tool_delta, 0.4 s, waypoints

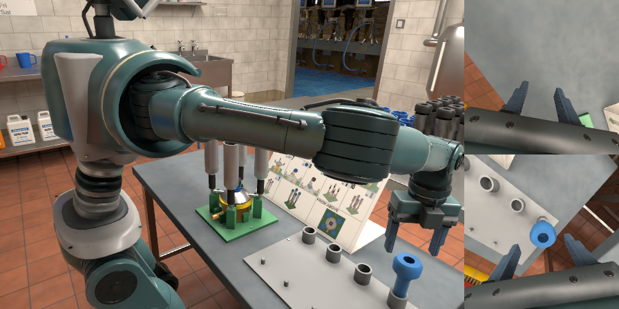R 373 434 518, 0 100 0, 99 0 -11, 78. L -157 466 1154, 0 100 0, 100 0 -9, 46. Base. Camera 601, 0 40 92, 100 -1 0

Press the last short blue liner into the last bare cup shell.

R501502520500500500490 L500500500
